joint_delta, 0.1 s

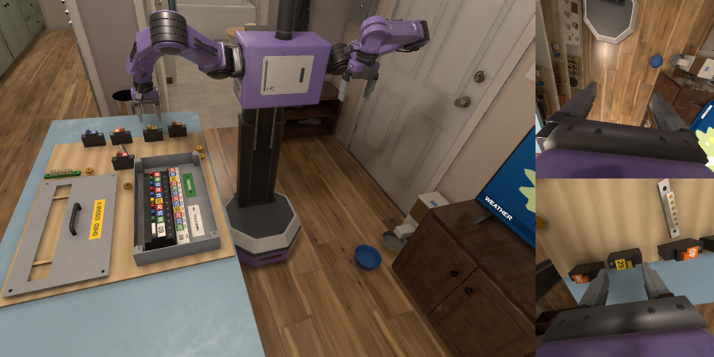R joints 127 28 -93 138 96 -66 34, 0 -517 937, 0 0 -100, 0 -100 0, 58. L joints 148 65 67 137 -13 -116 108, 300 197 1135, 0 0 -100, 0 100 0, 94. Torso joints 764. Base. Camera 1115 -430 1562, -70 28 -66, 30 95 9

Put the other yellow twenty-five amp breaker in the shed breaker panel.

R503536532488526534466500 L500498501500501501501500 B500500500
